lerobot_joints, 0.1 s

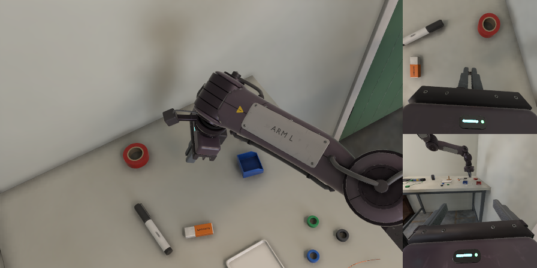R joints 61 44 -121 73 34 61 -116, 452 -84 110, -7 100 -7, 99 8 10, 110. L joints 0 59 10 65 -62 -46 -57, 399 687 60, 9 37 -93, 97 -22 0, 7. Torso joints 801. Camera -51 748 825, 54 -11 -83, -30 -95 -7
{"right_j1.pos": 61.4, "right_j2.pos": 44.2, "right_j3.pos": -120.9, "right_j4.pos": 72.6, "right_j5.pos": 34.5, "right_j6.pos": 60.9, "right_j7.pos": -116.1, "right_grip.pos": 100, "left_j1.pos": -0.2, "left_j2.pos": 59.2, "left_j3.pos": 9.8, "left_j4.pos": 64.7, "left_j5.pos": -61.8, "left_j6.pos": -46.0, "left_j7.pos": -56.7, "left_grip.pos": 6, "t1.pos": 800.7}

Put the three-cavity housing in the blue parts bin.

{"right_j1.pos": 61.4, "right_j2.pos": 44.2, "right_j3.pos": -120.9, "right_j4.pos": 72.7, "right_j5.pos": 34.4, "right_j6.pos": 60.9, "right_j7.pos": -116.1, "right_grip.pos": 100, "left_j1.pos": -11.4, "left_j2.pos": 61.7, "left_j3.pos": 14.2, "left_j4.pos": 73.5, "left_j5.pos": -61.4, "left_j6.pos": -40.3, "left_j7.pos": -58.4, "left_grip.pos": 0, "t1.pos": 800.7}
